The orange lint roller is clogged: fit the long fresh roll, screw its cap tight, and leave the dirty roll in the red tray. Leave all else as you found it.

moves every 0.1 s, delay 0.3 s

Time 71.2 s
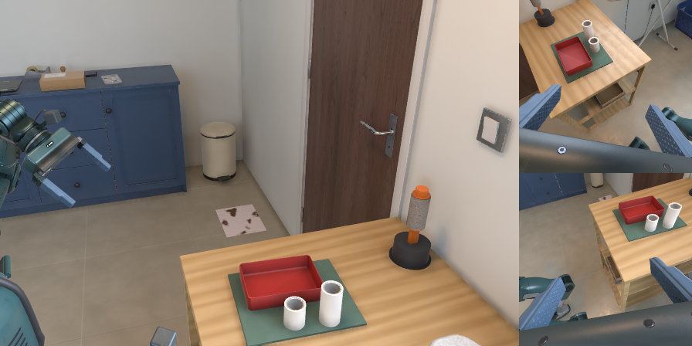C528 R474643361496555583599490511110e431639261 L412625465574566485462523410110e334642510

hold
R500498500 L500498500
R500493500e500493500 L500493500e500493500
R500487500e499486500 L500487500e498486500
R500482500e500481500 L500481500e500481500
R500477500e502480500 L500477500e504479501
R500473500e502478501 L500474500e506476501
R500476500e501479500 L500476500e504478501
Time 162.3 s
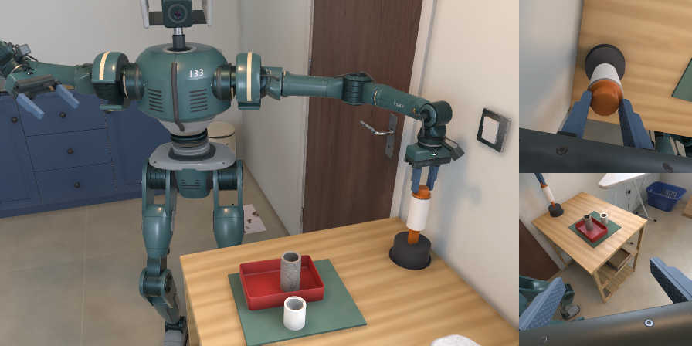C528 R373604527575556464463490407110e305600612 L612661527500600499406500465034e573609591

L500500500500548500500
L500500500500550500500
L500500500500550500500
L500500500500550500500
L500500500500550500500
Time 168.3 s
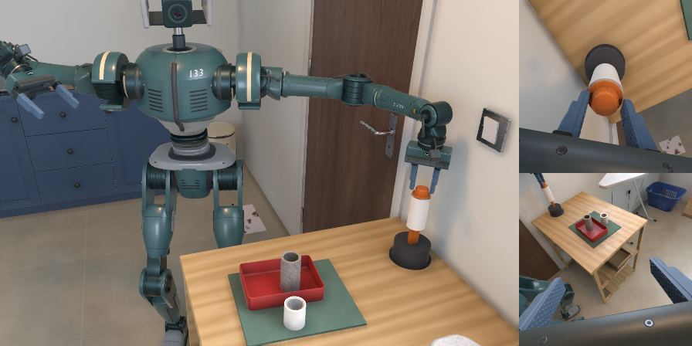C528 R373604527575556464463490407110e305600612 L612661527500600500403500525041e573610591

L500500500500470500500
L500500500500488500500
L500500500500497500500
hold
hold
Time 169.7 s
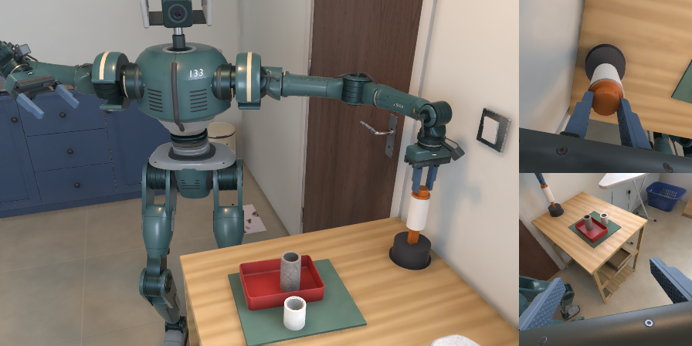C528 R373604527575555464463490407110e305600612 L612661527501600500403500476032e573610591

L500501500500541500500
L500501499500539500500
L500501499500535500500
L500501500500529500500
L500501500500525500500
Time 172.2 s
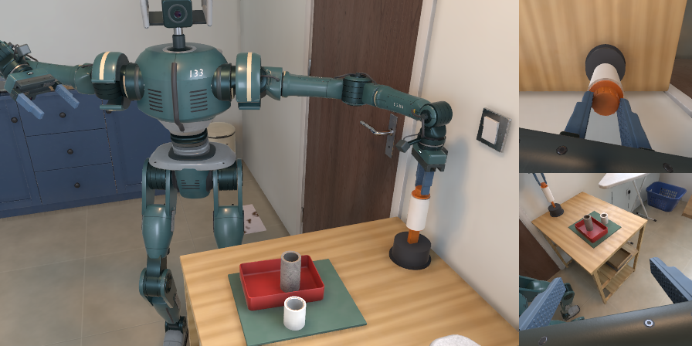C528 R373604527575556464463490407110e305600612 L612661527500600500491500600032e573610591

hold
L500500500500500500514
hold
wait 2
L500499500500500500509
L500492500
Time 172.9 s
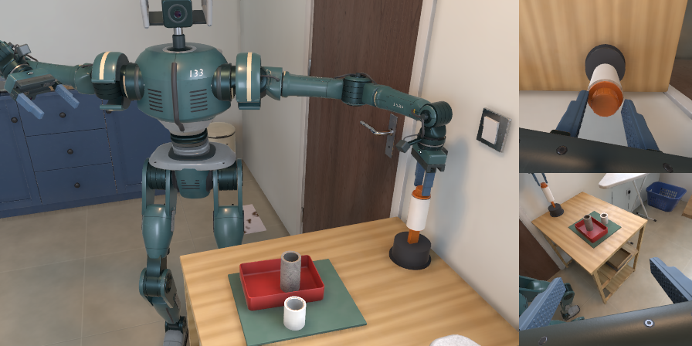C528 R373604527575556464463490407110e305600612 L612661527500600500491500600046e573610591

L501482500499500499509
L502477499496498495500
L503476498492495491506
L502479497490493489500
L502483497489493488504
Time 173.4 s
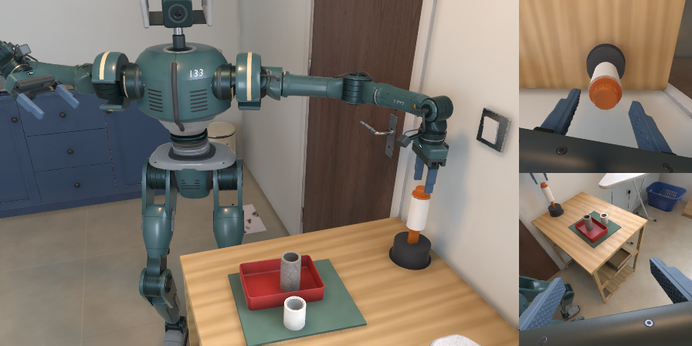C528 R373604527575556464463490407110e305600612 L612655527503600498490503599064e573607593

L503487497489493487500
L504487498488492487505
L504487498488492488500
L504486498489493488504
L503487498490493488500
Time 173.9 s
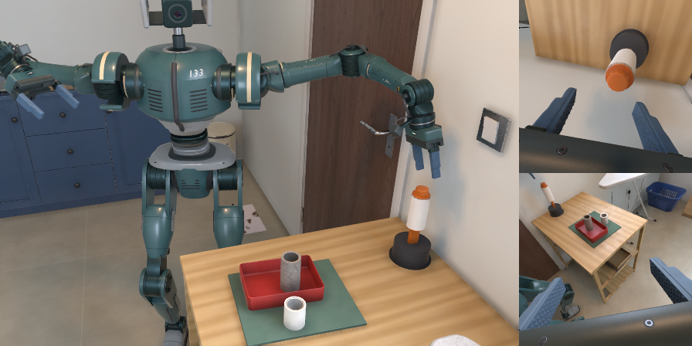C528 R373604527575556464463490407110e305600612 L614646525528594480480526594079e570588606

L503488499490494489500
L502490499492495491500
L501493499494497494500
L501497499497499497500
hold
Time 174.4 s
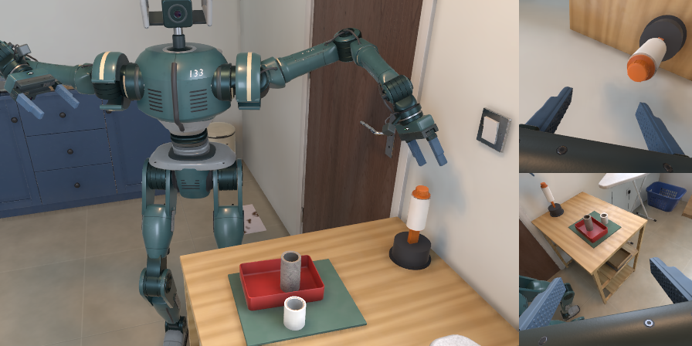C528 R373604527575556464463490407110e305600612 L615639525549581469476547585083e567580612

hold
hold
hold
hold
hold
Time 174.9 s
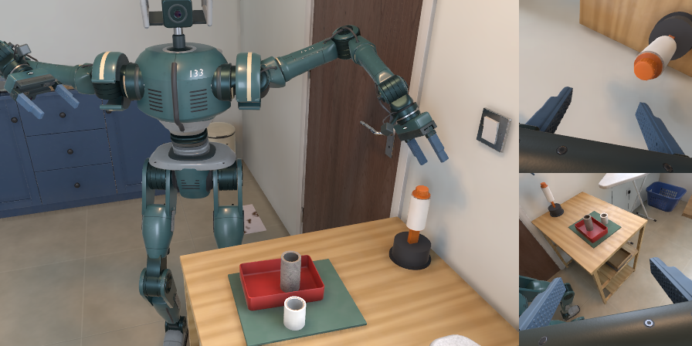C528 R373604527575556464463490407110e305600612 L616638524552579467477550584083e567579613

hold
hold
hold
hold
hold
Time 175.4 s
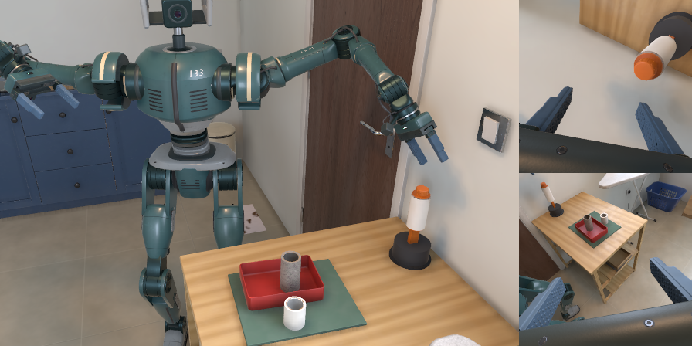C528 R373604527575556464463490407110e305600612 L616638524552579467477550584083e567579613

done
